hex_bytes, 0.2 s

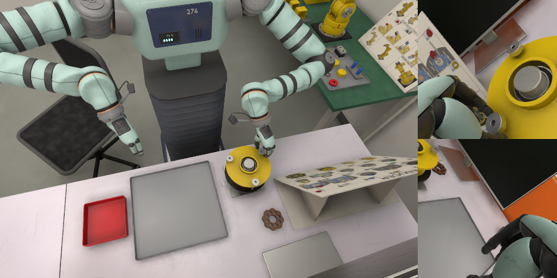R -208 586 314, 0 100 0, 55 0 -83, 20, tips 13 17 104, 13 62 106, 6 37 62. L 184 693 358, 1 100 0, -57 0 82, 15, tips 13 -21 105, 13 -59 106, 6 -37 62. Base. Camera 832, 0 86 50, 100 -1 0

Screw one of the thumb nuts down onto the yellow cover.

800800800800800800BF18008008008008008008008008008058018037F380880EE258017E98007FF7DC802800800800800800800
